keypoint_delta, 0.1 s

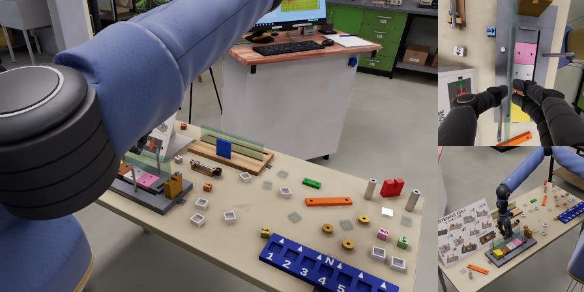R -270 610 957, -5 100 -8, -51 -9 -85, 3, tips 0 -15 176, 15 10 177, -15 10 177. Base. Camera 727, 1 53 85, 100 -2 0

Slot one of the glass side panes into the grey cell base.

R499499498497500498502501506t500518492i500487494m500487494 B500500500
